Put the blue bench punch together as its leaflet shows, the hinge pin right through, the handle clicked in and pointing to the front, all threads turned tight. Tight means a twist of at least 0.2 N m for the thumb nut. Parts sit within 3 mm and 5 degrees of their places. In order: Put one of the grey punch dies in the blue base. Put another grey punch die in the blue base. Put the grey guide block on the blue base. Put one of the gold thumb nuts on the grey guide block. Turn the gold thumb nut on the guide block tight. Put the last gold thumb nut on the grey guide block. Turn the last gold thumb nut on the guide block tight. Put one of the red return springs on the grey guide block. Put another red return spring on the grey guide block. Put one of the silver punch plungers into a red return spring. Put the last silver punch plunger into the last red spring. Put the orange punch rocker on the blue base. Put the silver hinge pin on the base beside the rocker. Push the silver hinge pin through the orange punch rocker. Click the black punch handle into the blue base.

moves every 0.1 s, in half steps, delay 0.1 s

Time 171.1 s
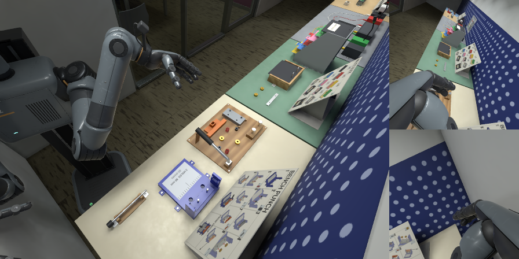C554 R407624271583551524525505403096t517487622i529606624m506607625r482607621e333679315 L499599378569546444453470417096t517513622i529394623m506393625r482393621e419638337

hold
R500494500 L500494500
R500480500e500482500 L500480500e500482500
R500466500e499466502 L500468500e498466499
R499462502e498462503 L499464502e497462501
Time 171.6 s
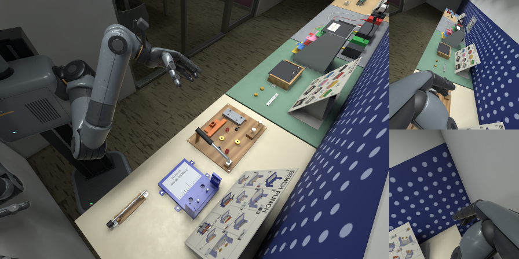C554 R408622271583551524525505403096t517487622i529606624m506607625r482607621e334678315 L499597377569546444453470417096t517513622i529394623m506393625r482393621e419636337

R499472502e499472502 L499472502e500472500
Re499486502 L500486500
hold
hold
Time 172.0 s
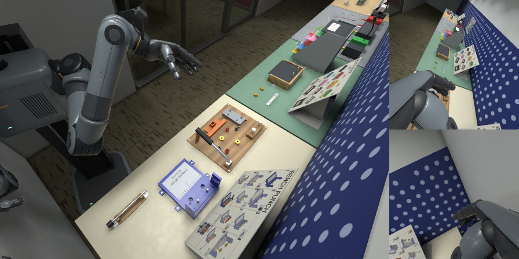C554 R407616271583551524525505403096t517487622i529606624m506607625r482607621e333672316 L499592378569546444453470417096t517513622i529394623m506393625r482393621e419630337

R500498500
hold
hold
B500500503
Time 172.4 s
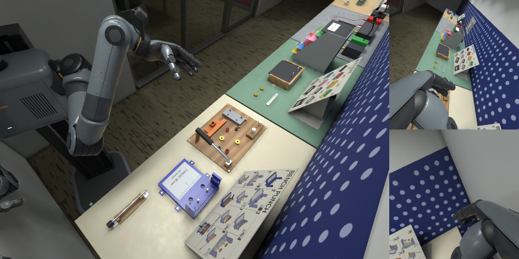C554 R407616271583551524525505403096t517487622i529606624m506607625r482607621e333672316 L499592378569546444453470417096t517513622i529394623m506393625r482393621e419630337

B500500509
B500500517
B500500525
L499500504 B500500531
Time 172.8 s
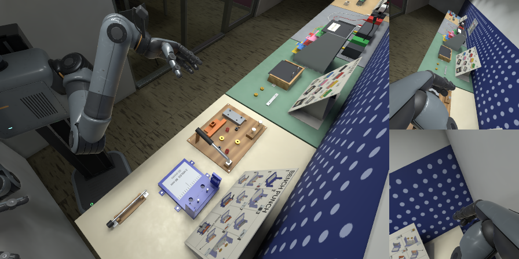C554 R411616273582551527528505404096t517487622i529606624m506607625r482607621e335672315 L499591382571546446455470416096t517513622i529394623m506393625r482393621e420630339

B500500536
R501500503 B500500542
B500500548
L501500503 B500500553
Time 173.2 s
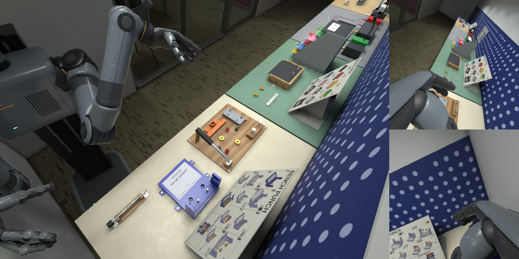C554 R425616283578551536539505408096t517487622i529606624m506607625r482607621e344672316 L500591401577546455465470411096t517513622i529394623m506393625r482393621e426630348

R502498501 B500500558
B500500563
R501500503 B500500568
R501500503 B500500572
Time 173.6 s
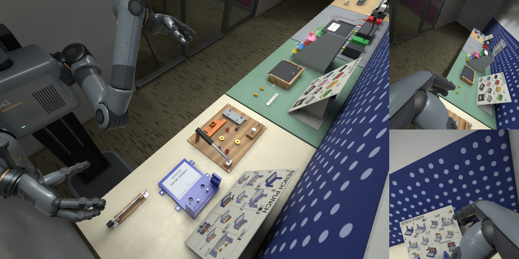C554 R444616300571551549555505416096t517487622i529606624m506607625r482607621e358672318 L497592430583546469481470406096t517513622i529394623m506393625r482393621e433630364

B500500576
B500500579
B500500581
L499498502 B500500583
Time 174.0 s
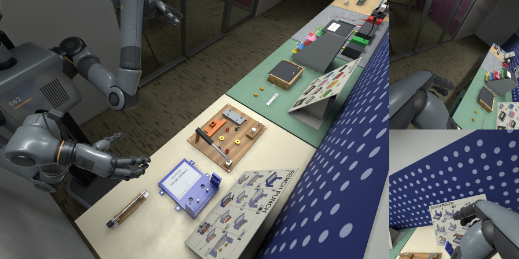C554 R464616327558551564572505431096t517487622i529606623m506607625r482607621e375672324 L485592465588546488503470405096t517513622i529394623m506393625r482393621e438630386

B500500585
B500500587
L499500502 B500500587
B500500586
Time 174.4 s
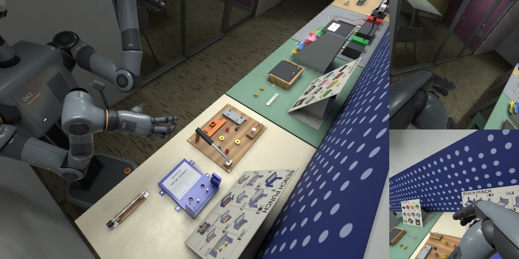C554 R478616361540551576587505451096t517487622i529606624m506607625r482607621e392672336 L464591500588546511527470409096t517513622i529394623m506393625r482393621e438630411

L497500501 B500500586
B500500585
B500500583
B500500581
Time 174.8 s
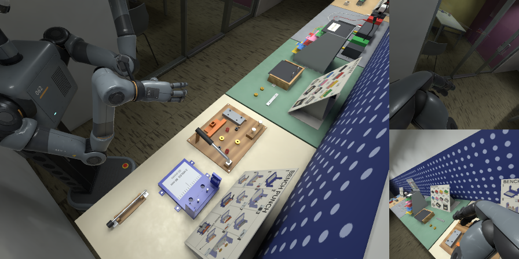C554 R482616393522551583596505472096t517487622i529606623m506607625r482607621e406672351 L438591526584546530546470417096t517513622i529394623m506393625r482393621e432630436

B500500578
B500500574
B500500570
B500500567
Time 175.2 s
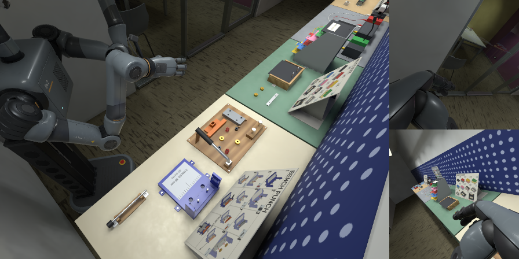C554 R479616430500551586600505498096t517487622i529606623m506607625r482607621e415672369 L401592547573546551566470432096t517513622i529394623m506393625r482393621e420630457

L501498498 B500500563
B500500557
L501500498 B500500551
B500500545
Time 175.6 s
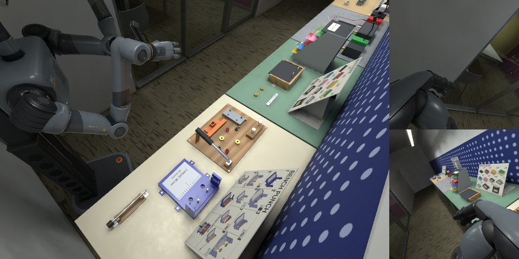C554 R471616452486551585599505514096t517487622i529606623m506607625r482607621e419672384 L376591555564546562577470443096t517513622i529394623m506393625r482393621e407630471

R501500496 B500500540
B500500534
L503500499 B500500527
B500500520
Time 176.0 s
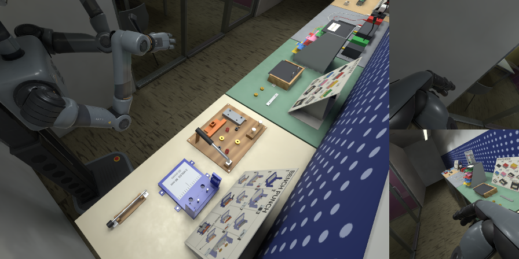C554 R464616468475551582596505526096t517487622i529606623m506607625r482607621e420672394 L356591558556546569583470453096t517513622i529394623m506393625r482393621e398630479

B500500514
R502500497 L502498497 B500500508
B503500502
B510500500
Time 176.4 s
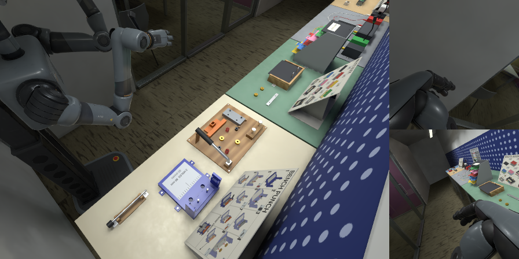C554 R460616474471551581595505531096t517487622i529606623m506607625r482607621e420672397 L349592559552546572585470457096t517513622i529394623m506393625r482393621e394630482

B521500499
B532500500
B542500500
R508504505 B550500500
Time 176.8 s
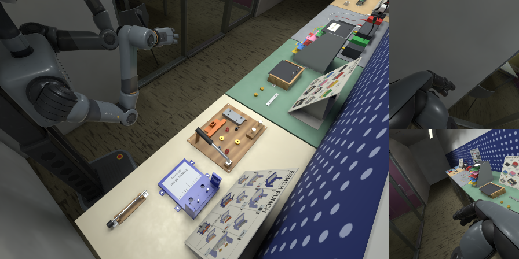C554 R466615477472551581595504531096t517487622i529606623m506607625r482607621e427672402 L355591563553545572585470457096t517513622i529394623m506393625r482393621e401630486

L505502503 B557500500
B562500500
B564500500
B565500500
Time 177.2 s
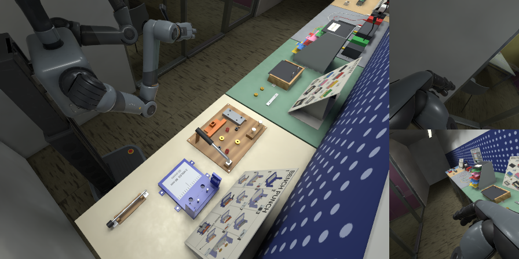C554 R490616493471551581595505531096t517487622i529606623m506607625r482607621e447672415 L379591578552545572585470457096t517513622i529394623m506393625r482393621e421630499

B564500500
B561500500
B556500501
B548500501
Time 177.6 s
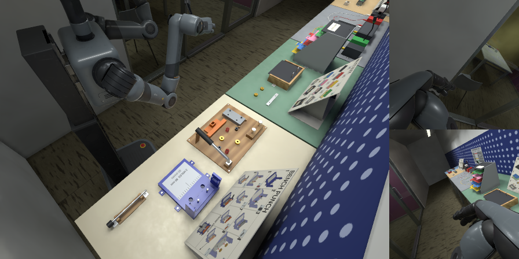C554 R511616506471551581595505531096t517487622i529606623m506607625r482607621e470672430 L400592592552546572585470457096t517513622i529394623m506393625r482393621e444630514

B539500500
B529500500
B519500500
hold
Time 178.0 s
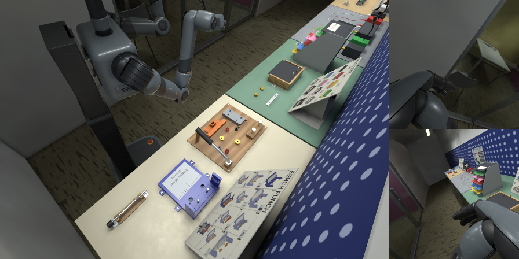C554 R527616517471551581595505531096t517487622i529606623m506607625r482607621e485672439 L415592602552546572585470457096t517513622i529394623m506393625r482393621e458630523

B501500496
B499500490
B500500482
B500500474
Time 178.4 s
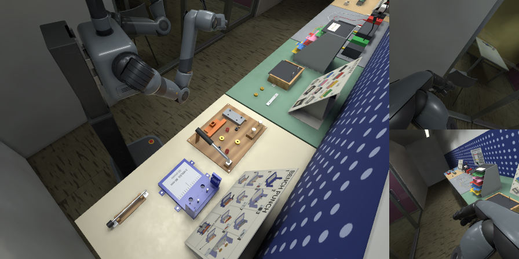C554 R527616515473551582596504529096t517487622i529606624m506607625r482607621e487672440 L417591602553545571584470456096t517513622i529394623m506393625r482393621e461630524

R506502499 B500500466
L504500501 B500500460
B500500454
R499498497 L499498497 B500500449
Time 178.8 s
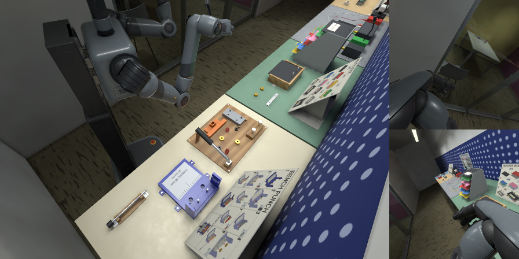C554 R535616501481551584598505519096t517487622i529606623m506607625r482607621e486672432 L435592600561546565579470447096t517513622i529394623m506393625r482393621e469630518

R501500498 B500500442
B500500437
B500500432
R499500497 B500500428
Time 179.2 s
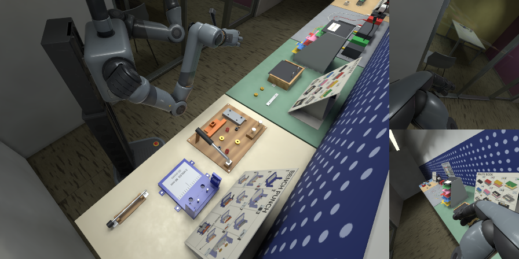C554 R544616477496551586600505502096t517487622i529606623m506607625r482607621e484672418 L463592592571546554569470434096t517513622i529394623m506393625r482393621e481630506

L499498497 B500500424
B500500421
B500500418
B500500416
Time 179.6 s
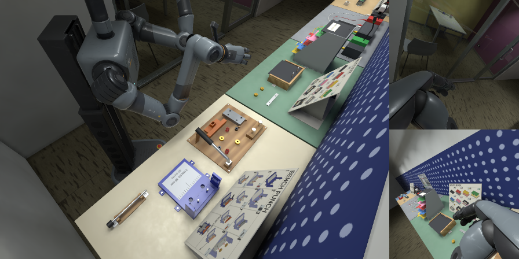C554 R549616445516551585598505479096t517487622i529606623m506607625r482607621e477672401 L496591575581546536552470420096t517513622i529394623m506393625r482393621e493630488

R498498499 B500500415
L498500499 B500500414
B500500414
R498500499 B500500414
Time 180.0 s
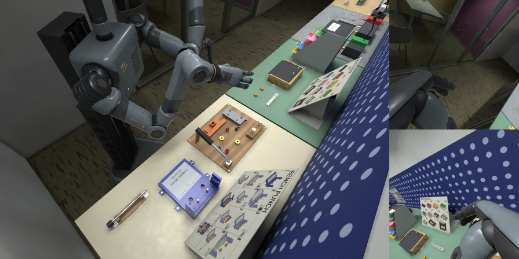C554 R545616408536551578589505455096t517487622i529606623m506607625r482607621e465672384 L526592547588546515531470410096t517513622i529394623m506393625r482393621e502630464

B500500416
B500500419
B500500422
B500500424
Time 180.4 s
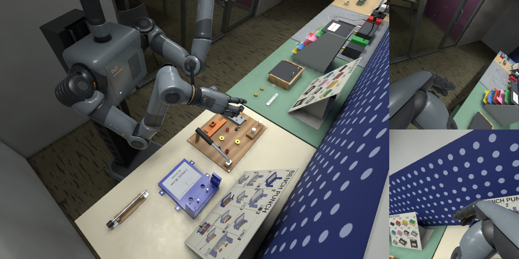C554 R533616375554551567575505435096t517487622i529606623m506607625r482607621e449672371 L549591514589546493508470405096t517513622i529394623m506393625r482393621e505630439

B500500428
B500500432
B500500438
R501500503 B500500443
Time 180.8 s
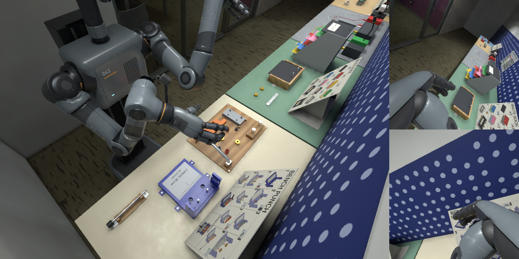C554 R516616349567551554560505420096t517487622i529606623m506607625r482607621e433672363 L561591482585546474487470405096t517513622i529394623m506393625r482393621e502630418

L499500504 B500500449
B500500455
B500500462
R502498501 B500500469
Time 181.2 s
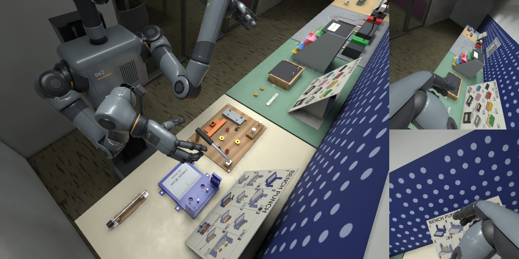C554 R501616334575551543547505412096t517487622i529606623m506607625r482607621e420672360 L565591459580546462473470408096t517513622i529394623m506393625r482393621e498630403

B500500476
L501500503 B500500483
R502500504 L499500504 B500500491
hold
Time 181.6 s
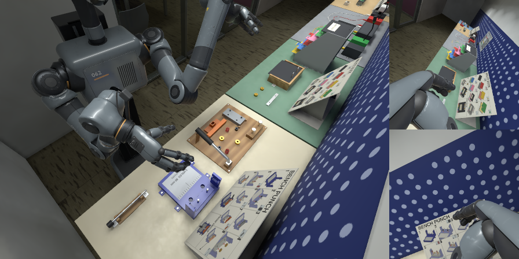C554 R494616328577551538542505409096t517487622i529606623m506607625r482607621e414672359 L566591449578546457468470410096t517513622i529394623m506393625r482393621e495630395

L501500503
hold
hold
hold
hold
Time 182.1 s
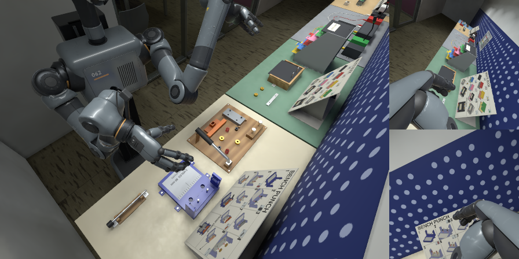C554 R494616328577551538541505409096t517487622i529606623m506607625r482607621e414672359 L566591448578546456467470410096t517513622i529394623m506393625r482393621e495630395

Rr500495501
Rr502473499
Rr505441478
Rr504441453
Rr502465449
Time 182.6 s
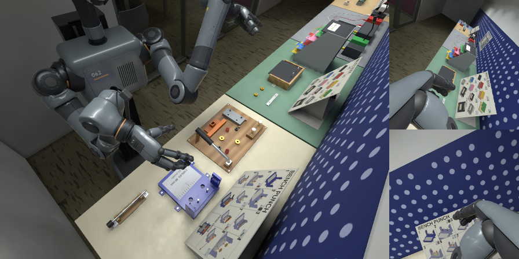C554 R494616328577551538541505409096t517487622i529606623m506607625r485575619e414672359 L566591448578546456467470410096t517513622i529394623m506393625r482393621e495630395

Rr500491467
Rr500499491
Rr500500497
R498500499
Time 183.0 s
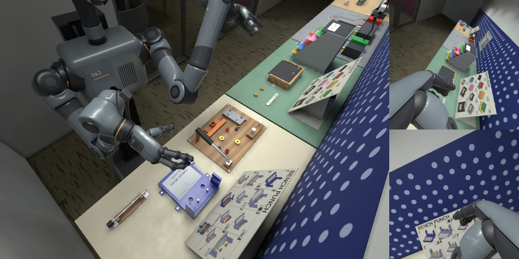C554 R494616328577551538541505409096t517487622i529606623m506607625r487540569e414672359 L566591448578546456467470410096t517513622i529394623m506393625r482393621e495630395

R494504494499502502500
R489514483498506503500r500500499
R481526471497510505500e472512489
R473536458496514507500e455518480
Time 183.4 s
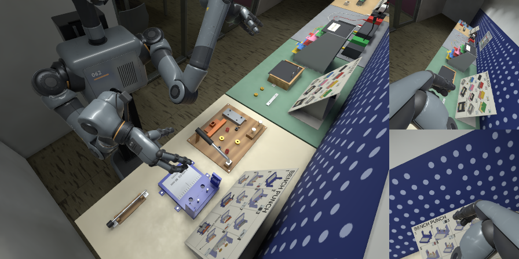C554 R493618325577553535539504408096t517487622i529606623m506607625r487540567e413672359 L566591448578546456467470410096t517513622i529394623m506393625r482393621e495630395

R462546449492516509500e442520479
R451556439490520512500e431522478
R442564436487522516500e416522478
R431572433485522519500e403520480
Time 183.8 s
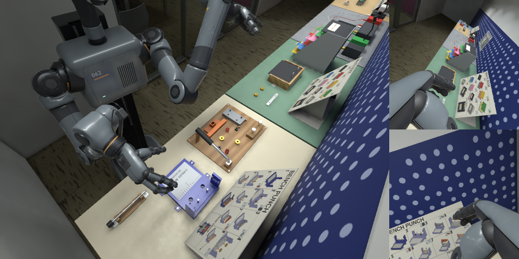C554 R486627315577559523528501404096t517487622i529606623m506607625r487540567e401676354 L566591448578546456467470410096t517513622i529394623m506393625r482393621e495630395

R423576435483522522500e392514482
R415578440481522526500e383508485
R408580447480520527500e372498490
R403580455479516532500e367486494
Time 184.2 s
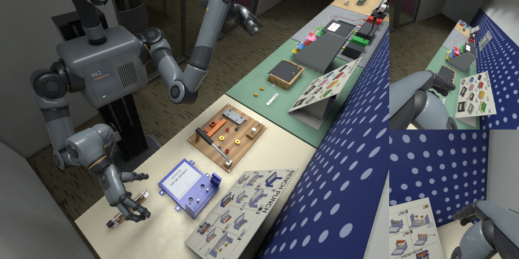C554 R466646298567574500510490401096t517487622i529606623m506607625r487540567e378680350 L566591448578546456467470410096t517513622i529394623m506393625r482393621e495630395

R402576464477512535500e367472499
R407564470475508531500e372458502
R420548476471504526500e379446502
R440528482464500522500e390434500
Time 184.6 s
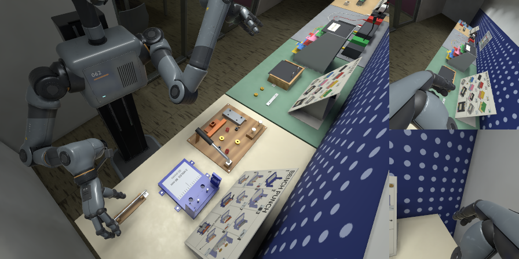C554 R445662290547586480506474404096t517487622i529606623m506607625r487540567e349674350 L566591448578546456467470410096t517513622i529394623m506393625r482393621e495630395

R459512490463492516500e404422497
R476508503463482512500e417416498
R488512518468474512500e429414499
R495520533474470514500e445414497
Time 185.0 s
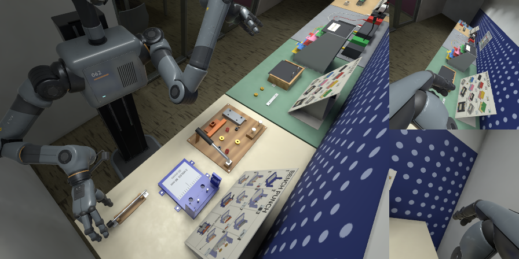C554 R437665288540582460519450416096t517487622i529606623m506607625r487540567e328658349 L566591448578546456467470410096t517513622i529394623m506393625r482393621e495630395

R499528542480468516500e454416496
R500536548486466517500e466420497
R498540551493468517500e476426496
R495540552497470515500e482434498
